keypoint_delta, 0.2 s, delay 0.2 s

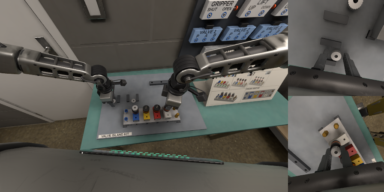R 114 393 206, 0 100 0, -28 0 -96, 24. L -177 481 275, 0 100 1, 9 1 -100, 41. Base. Head 4 57. Camera 1328, 0 84 54, 100 0 0

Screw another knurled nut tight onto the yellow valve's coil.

R500502500496499477505499523 L500500500497500540504501460 B500500500
